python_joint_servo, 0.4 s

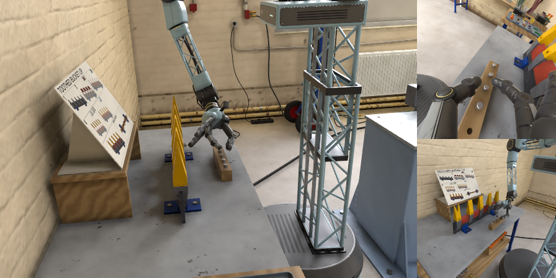R joints 18 90 6 115 -103 -45 43, 359 171 93, -18 84 -51, 88 37 31, 20, tips 0 -23 176, 30 124 157, 0 21 178, -30 125 157. Torso joints 831. Camera 425 1503 660, -1 -93 -37, -100 2 -4
arm.servo_j([0.317, 1.564, 0.105, 1.999, -1.791, -0.778, 0.755])
arm.gripper.move(0.020)
arm.move_thumb(0.000, -0.023, 0.176)
arm.move_index(0.030, 0.124, 0.157)
arm.move_middle(0.000, 0.021, 0.178)
arm.move_ring(-0.030, 0.125, 0.157)
torso.move(0.831)

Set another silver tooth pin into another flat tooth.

arm.servo_j([0.250, 1.618, 0.017, 1.844, -1.951, -0.988, 1.195])
arm.gripper.move(0.021)
arm.move_middle(0.000, 0.022, 0.179)
